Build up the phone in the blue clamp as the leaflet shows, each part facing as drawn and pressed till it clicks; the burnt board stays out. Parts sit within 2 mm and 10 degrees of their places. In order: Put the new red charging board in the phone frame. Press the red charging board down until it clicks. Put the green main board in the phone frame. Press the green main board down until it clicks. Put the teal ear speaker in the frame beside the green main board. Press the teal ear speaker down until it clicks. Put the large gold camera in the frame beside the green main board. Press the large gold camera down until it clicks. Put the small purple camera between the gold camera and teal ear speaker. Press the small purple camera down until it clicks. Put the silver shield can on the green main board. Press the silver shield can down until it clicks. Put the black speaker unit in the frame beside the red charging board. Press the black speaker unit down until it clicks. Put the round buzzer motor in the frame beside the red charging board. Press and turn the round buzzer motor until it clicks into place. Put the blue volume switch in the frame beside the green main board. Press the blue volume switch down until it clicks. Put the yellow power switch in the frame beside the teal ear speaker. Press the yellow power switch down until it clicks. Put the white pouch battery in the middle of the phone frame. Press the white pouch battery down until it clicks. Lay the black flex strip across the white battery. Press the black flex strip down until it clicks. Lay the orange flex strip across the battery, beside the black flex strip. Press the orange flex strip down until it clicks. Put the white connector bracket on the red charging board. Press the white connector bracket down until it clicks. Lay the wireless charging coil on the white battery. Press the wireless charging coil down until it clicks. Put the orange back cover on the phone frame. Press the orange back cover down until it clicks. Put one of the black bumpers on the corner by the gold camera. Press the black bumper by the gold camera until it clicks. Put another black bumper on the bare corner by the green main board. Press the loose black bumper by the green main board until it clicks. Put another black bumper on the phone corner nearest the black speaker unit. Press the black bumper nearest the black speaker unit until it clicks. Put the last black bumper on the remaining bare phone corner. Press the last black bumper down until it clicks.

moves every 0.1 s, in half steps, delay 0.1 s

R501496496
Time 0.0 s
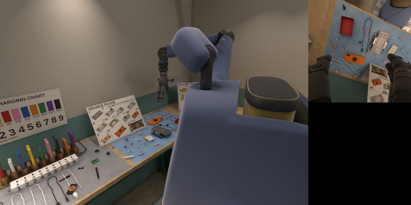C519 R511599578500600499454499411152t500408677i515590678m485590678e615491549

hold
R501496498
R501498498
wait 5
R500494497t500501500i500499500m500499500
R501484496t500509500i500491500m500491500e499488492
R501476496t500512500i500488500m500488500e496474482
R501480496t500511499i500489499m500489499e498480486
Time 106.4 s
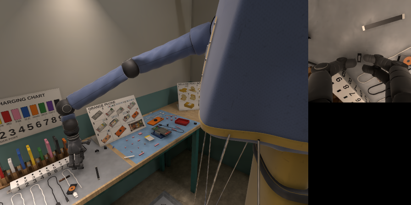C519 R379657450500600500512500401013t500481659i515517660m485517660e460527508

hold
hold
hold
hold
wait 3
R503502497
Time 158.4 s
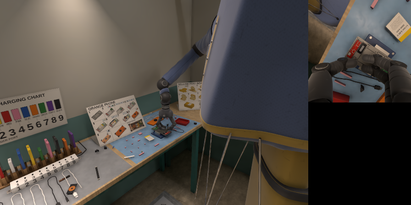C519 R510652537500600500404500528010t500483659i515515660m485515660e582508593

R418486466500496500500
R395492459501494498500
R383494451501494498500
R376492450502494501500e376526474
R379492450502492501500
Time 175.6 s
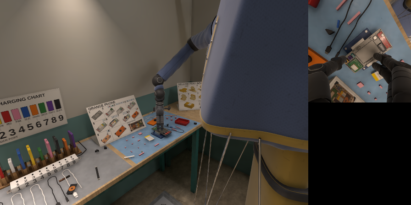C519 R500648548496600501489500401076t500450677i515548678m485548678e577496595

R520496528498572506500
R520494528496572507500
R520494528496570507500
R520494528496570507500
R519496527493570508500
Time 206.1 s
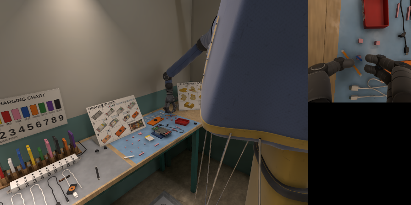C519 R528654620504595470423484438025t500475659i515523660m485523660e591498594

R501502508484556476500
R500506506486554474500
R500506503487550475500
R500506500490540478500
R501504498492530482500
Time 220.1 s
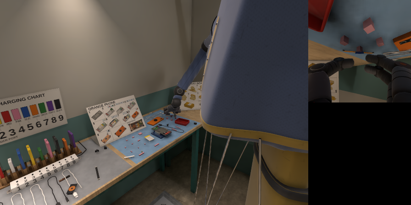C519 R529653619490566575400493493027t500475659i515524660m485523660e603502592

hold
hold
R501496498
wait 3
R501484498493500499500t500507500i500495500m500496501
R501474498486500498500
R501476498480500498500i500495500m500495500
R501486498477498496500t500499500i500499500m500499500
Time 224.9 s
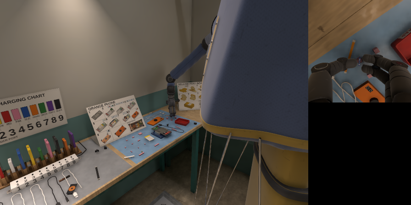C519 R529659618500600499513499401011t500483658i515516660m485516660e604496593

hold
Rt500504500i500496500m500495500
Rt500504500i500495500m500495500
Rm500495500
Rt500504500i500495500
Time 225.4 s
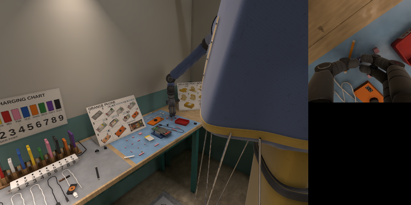C519 R529659618500600499513499401000t500489659i515510660m485509660e604496593

Rt500500499i500500499m500499499
Rt500502498i500499499m500498498
R500498497t500503497i500499498m500497497
Ri500498499m500497498
Rm500496498
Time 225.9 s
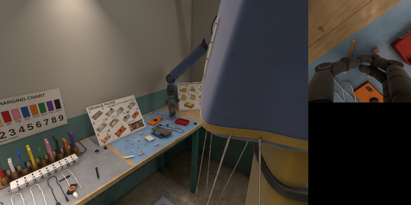C519 R529659618500600499513499401000t500489658i515509659m485509660e604496593

hold
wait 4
R503482497
R501466493
R493454478500488500500
R483456456500472500500
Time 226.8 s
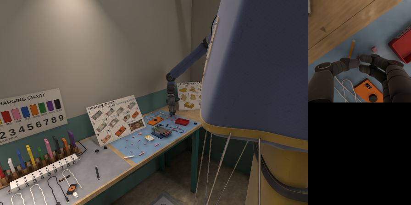C519 R528654616500600499516499401000t500489658i515509659m485509660e607494593

R473466431500454500500
R465480413500440500500
R460490406500428500500
R458494405500420500500e466510505
R461494408500420500500e461508505
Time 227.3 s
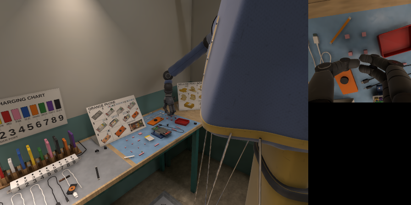C519 R520649596500600500566500425000t500489658i515509659m485509660e605494593

R460492403500418500500
R464494405500418500500
R462494403498418499500
R462494403498420499500
R461494405500420500500
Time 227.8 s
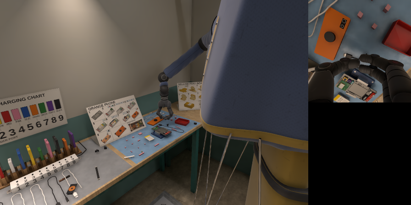C519 R509648571500600500599500489000t500489658i515509659m485509660e594497594

R461494405500420500500e438514501
R460494403500420500500
R461494405500424500500
R466498409498432499500
R469504417498446499500
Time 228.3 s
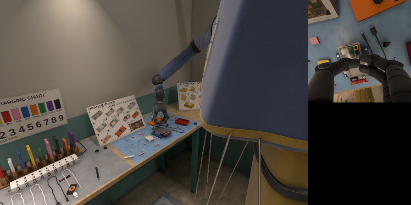C519 R499648547500600501583500555000t500489658i515509659m485509660e577502594

R474510432500462500500
R484518457499480502500
R493520481499492502500
R501512496e491502498
hold
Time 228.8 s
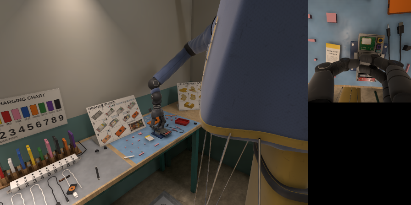C519 R495652538500600500572500570000t500489658i515509659m485509660e568506593

hold
hold
R500498497
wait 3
R503506497
R503512497
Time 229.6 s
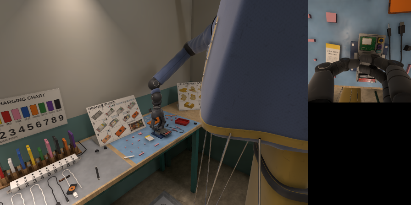C519 R495653538500600500572500570000t500489658i515509659m485509660e567506593

R501510496
R500502497
hold
hold
R501500498
R501502498
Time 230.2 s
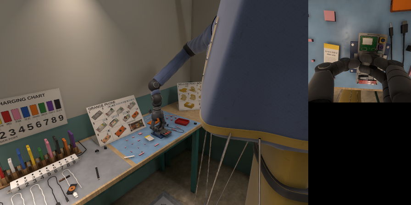C519 R495655538500600500572500570000t500489658i515509659m485509660e567506592

R501502498
R500502497
hold
hold
Rt500503499m500497499
Rt500501500i500499500m500499500
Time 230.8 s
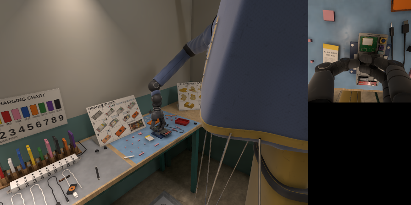C519 R495655538500600500572500570000t500489658i515509659m485509660e566507592

Rt500499500i500501500m500501500
Rt500497500i500502500m500502500
Ri500503500m500503500
hold
R503496497m500502500
R503492497
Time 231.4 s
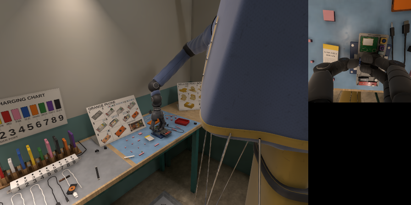C519 R495656538500600500572500570003t500486658i515512660m485512660e566507592

R504488498m500501500
R509486505t500499500i500501500
R513488509
R512494508
R509500502
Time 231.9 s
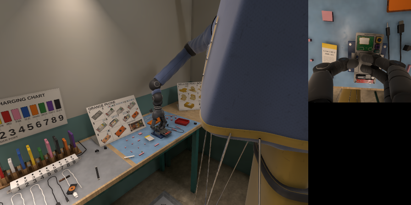C519 R497654539500600500572500570005t500486658i515513660m485513660e570506593

R504508501
R503512500
R501514498
R504516498t500499502
hold
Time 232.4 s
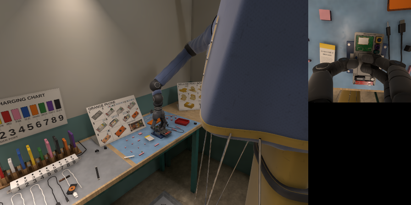C519 R497656539499600500572501570003t500487655i515513660m485513660e569506593

Rt500498505
R506504502t500497506
R506496502
R504486501t500497507
R504482498
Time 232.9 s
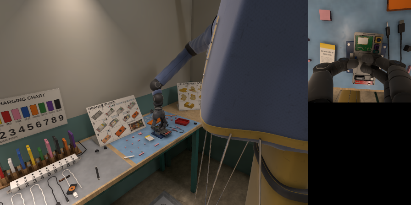C519 R498654540499600500572501570005t500485659i515513660m485513660e571506593

R503484497t500498503
Rt500500499
Rt500501497
Rt500502497
Rt500501498
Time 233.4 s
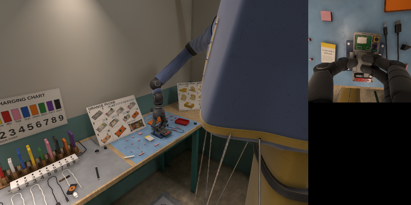C519 R498653540500600500572500570005t500485659i515513660m485513660e571505593

hold
R500498497
hold
R500498497
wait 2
R500492494
R498488490
R495486488
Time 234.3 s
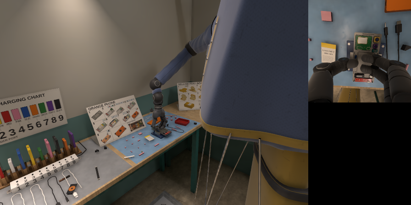C519 R497652539500600500572500570005t500485659i515513660m485513660e570505593

R495488488
hold
hold
R501496498
hold
hold
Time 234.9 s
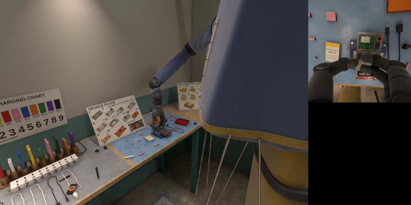C519 R496651538500600500572500570005t500485659i515513660m485513660e570505593

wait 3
R503496500
R505496504
R506504508
R506514508
R506516505
R504514498
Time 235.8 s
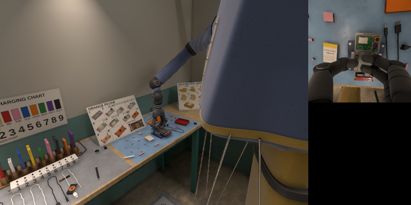C519 R497653540500600500572500569005t500485659i515513660m485513660e571506593

R501514496
R500518497
R501520498e487506497
R504524501
R506522502
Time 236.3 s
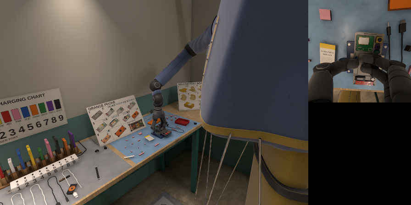C519 R497656539499600500572501570003t500488655i515513660m485513660e569506593

R507516504t500497506
R507506504t500496507
R506496502t500496508i500500501m500501501
R506484502t500495508
R503478500
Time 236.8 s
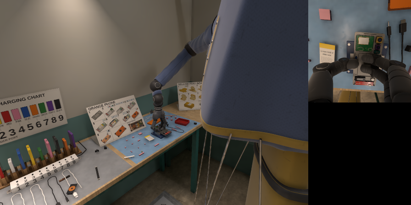C519 R497655539499600499572501570004t500486658i515513660m485513660e570506593

R501482498t500497504
Rt500501499
R501494496t500502497
Rt500503497
Rt500500498i500502500m500502500
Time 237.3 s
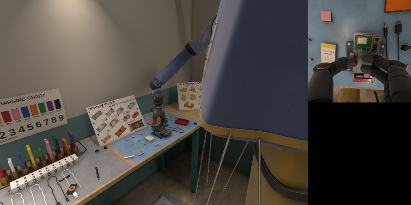C519 R498653540500600500572500570006t500484660i515513660m485513660e570505593

R500492497
R500486494t500499499
R495484485
R489486477501502498500
R484488470501514498500
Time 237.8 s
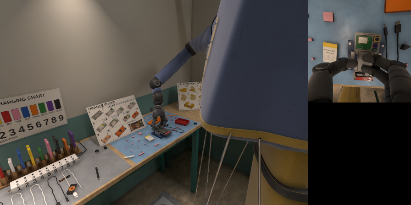C519 R497651538500600500572500570008t500484659i515515661m485515660e569505593

R482490466500528500500
R482494463498544499500
R482496463498556496500
R479496463498568496500e464514492
R481496464498574496500e467512492
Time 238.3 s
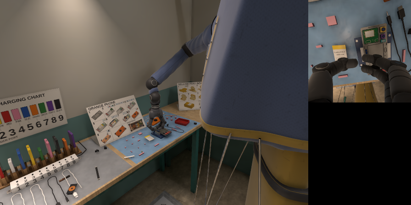C519 R492649529501600499592499540008t500484659i515515661m485515660e560508591

R482494463498578496500e470512492
R482494463498578496500e473514492
R482496463500578494500e473516492
R482496463500578494500e472520489
R480496462500578494500e474518490
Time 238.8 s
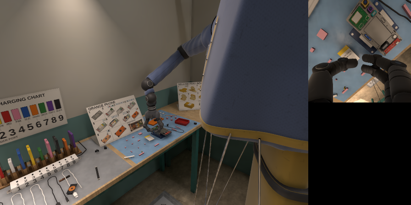C519 R487649520504600496596495471008t500484659i515515661m485515660e552512589

R481496464501578493500e474518490
R482496463501578493500e471518488
R482496463501576493500e472514489
R479494463501576493500
R481494464502576491500
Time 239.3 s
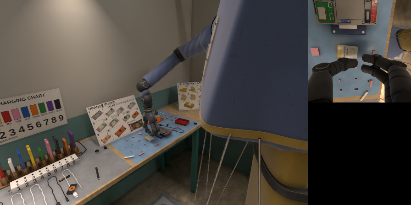C519 R481648511506600493554491416008t500484659i515515661m485515660e544516586

R482496463502578491500
R480496462502578491500
R482496463504578490500e474516488
R481496464504576490500e472514486
R481496464505576491500e477516487
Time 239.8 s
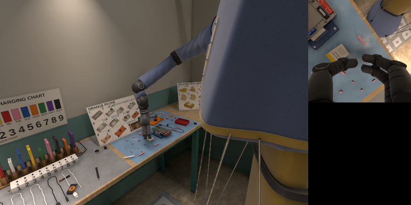C519 R476648502509599490486491401008t500484659i515515661m485515660e537521582

R482496463504578490500e478518486
R482494463504578490500
R482496463505578488500
R482500463505576488500
R481502464505576488500
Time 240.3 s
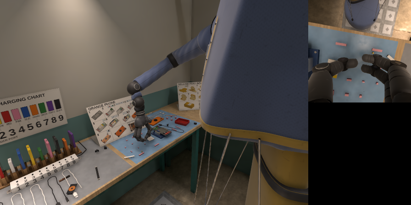C519 R471647493511599487425500433008t500484659i515515661m485515660e530527578

R481506464505572488500
R482510466506564490500e476520482
R487520473505550491500e479520482
R490526478502536494500e486520485
R496528486503520497500e498522490
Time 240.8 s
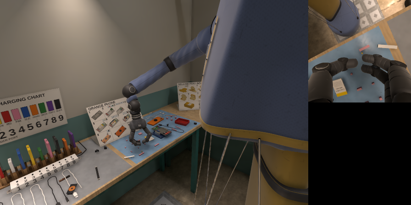C519 R467651486513598485402510483008t500484659i515515661m485515660e524533573

R500524494e502518494
R501518498e504510498
R501512498499500502500
hold
hold
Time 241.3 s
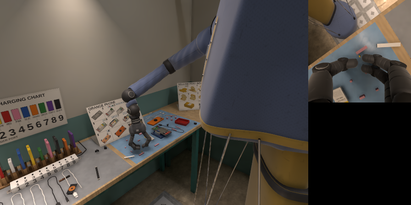C519 R466657485512598485401511489008t500484659i515515661m485515660e524535572

hold
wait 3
R501500498500502500500
R503504497500504500500
R503508497500506500500
R504510498500508500500
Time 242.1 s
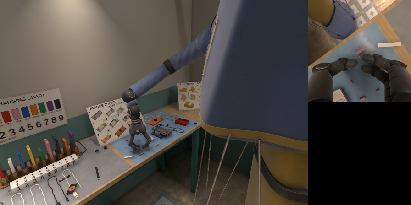C519 R466658484512598484401511491008t500484659i515515661m485515660e525536572

R503510497
R504508495
R502508494
R503508497
R503504497
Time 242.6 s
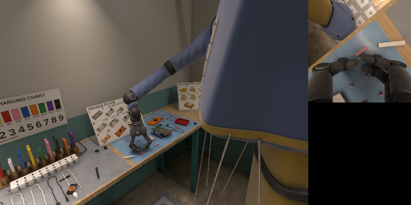C519 R467661484512598484401511494008t500484659i515515661m485515660e526538571

hold
hold
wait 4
Rt500505500i500494500m500495500
hold
Rt500505500i500494500m500494500
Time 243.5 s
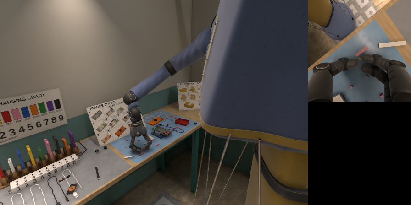C519 R467661484512598484401511494001t500488659i515511661m485512661e526538571

Rt500504500i500495500m500495500
Rt500500499i500498499m500499499
Rt500501499m500499499
Rt500502499i500497498m500499499
hold
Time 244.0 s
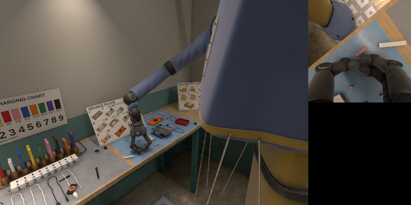C519 R467661484512598484401511494000t500489658i515509661m485508660e526538571

hold
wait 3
R500492497
R501486498502500501500
R503484503507500504500
R506486505513500509500
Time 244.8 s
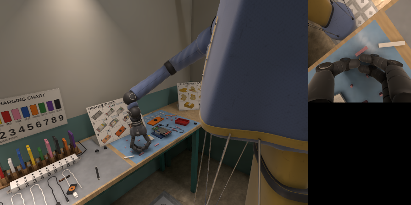C519 R467660484511598485401510494000t500490659i515509661m485507659e526537572

R508490509521500516500
R512494513527500521500
R512496516530500524500
R512498516533500523500e490504494
R514498518534500525500e482508487
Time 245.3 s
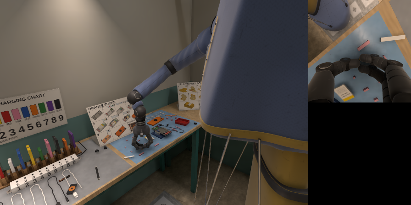C519 R469658489495600505400495495000t500490659i515509661m485507659e526537571

R512498516534500525500e465502482
R514500515533500523500e446492477
R511500512528500522500e436486470
R508498509522500517500e441490470
R505498507516500512500e453494472
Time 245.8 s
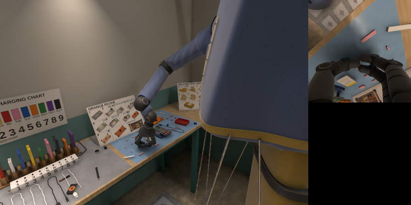C519 R471659494475592530403476491000t500490659i515509661m485507659e513536566

R504502501e466492481
R503504500e476486487
R501506498e481484491
Re486482495
R501500496501500498500
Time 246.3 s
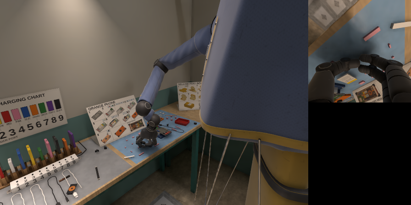C519 R471660495472589535404473490000t500490659i515509661m485507659e506533562

hold
hold
hold
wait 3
R503498497
R503500497
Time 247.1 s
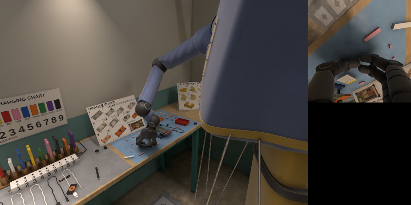C519 R471660495472589535404474490000t500490659i515509661m485507659e505532561

hold
hold
hold
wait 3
Rt500501499i500498499
Rt500500499i500499500
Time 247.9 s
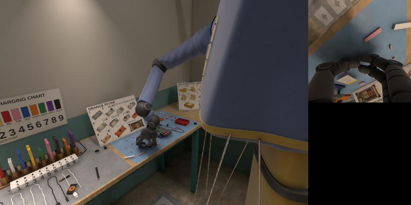C519 R471660495472589535404474490000t500490659i515509661m485507659e505533561

Rt500498500i500502500m500502500
Rt500497500i500503500m500503500
Rt500495500i500506500m500506500
Rt500493500i500508499m500508500
hold
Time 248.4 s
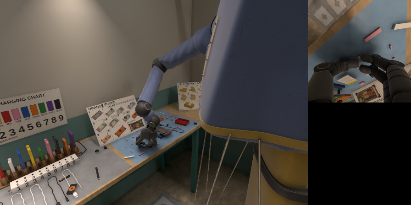C519 R471660495472589535404474490006t500485659i515514661m485513659e505533561

Ri500503500
Ri500501500m500502501
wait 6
R501486498
R501476498
R500478497501490498500
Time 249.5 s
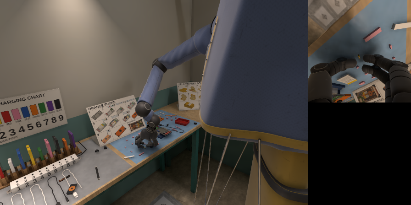C519 R471659495472589535404474490013t500481659i515517660m485517660e505532562

R501490496505478497500
R501496496507464492500e520482520
R500498494508452488500
R498496496508446488500e535462539
R501496496506442487500
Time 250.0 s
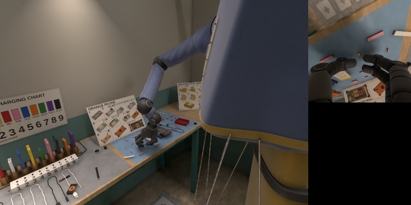C519 R471658495468590531410482461013t500481659i515517660m485517660e509527566

R500494494506440484500
R500496494503438481500e532446536
R498494493502438480500e536454534
R497494495500438479500e553476536
R498496496500438476500
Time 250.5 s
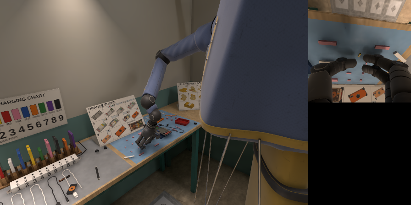C519 R471657494469593519441497419013t500481659i515517660m485517660e516517574

R500496497498438475500
R497494495498438475500
R494496495497438473500
R494498495495444472500e473466492
R495496496495450472500
